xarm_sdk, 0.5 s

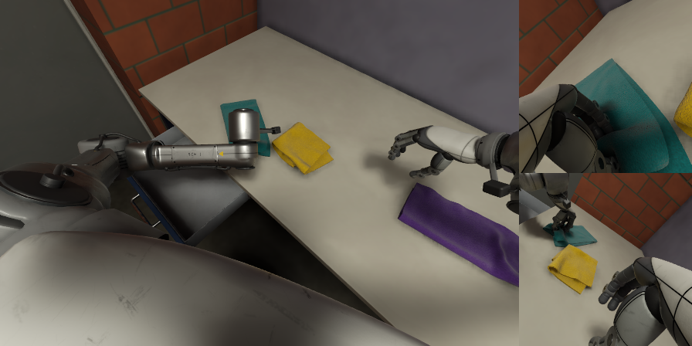R 533 -194 987, 9 12 -99, 57 81 15, 45, tips 14 20 134, 25 81 135, 6 81 135, -12 82 131. L 557 254 841, 3 2 -100, -81 -58 -3, 32, tips 15 -29 134, 25 -75 135, 7 -78 135, -11 -72 131. Base. Head 22 58. Camera 119 25 1430, 49 20 -85, 37 -93 0
right.set_servo_cartesian([532.6, -194.4, 987.1, 171.1, 0.2, 144.6])
right.set_gripper_position(365)
right.move_thumb(13.6, 20.4, 134.3)
right.move_index(24.8, 81.3, 135.3)
right.move_middle(6.4, 81.0, 135.3)
right.move_ring(-11.5, 81.8, 131.2)
left.set_servo_cartesian([556.9, 254.2, 841.3, -178.0, -0.3, -54.4])
left.set_gripper_position(260)
left.move_thumb(15.0, -28.6, 133.7)
left.move_index(24.6, -74.9, 135.4)
left.move_middle(6.9, -78.2, 134.7)
left.move_ring(-11.3, -71.7, 131.3)
base.move(0.0, 0.0, 0.0)
head.move(22.0, 58.0)

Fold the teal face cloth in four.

right.set_servo_cartesian([532.6, -194.3, 987.2, 171.1, 0.2, 144.6])
right.set_gripper_position(366)
right.move_thumb(13.2, 20.3, 134.2)
right.move_middle(6.4, 80.9, 135.2)
right.move_ring(-11.6, 81.6, 131.2)
left.set_servo_cartesian([536.8, 289.9, 840.0, -178.4, -0.4, -64.8])
left.set_gripper_position(265)
left.move_thumb(14.4, -27.9, 133.8)
left.move_index(24.6, -75.2, 135.5)
left.move_middle(6.9, -77.2, 134.7)
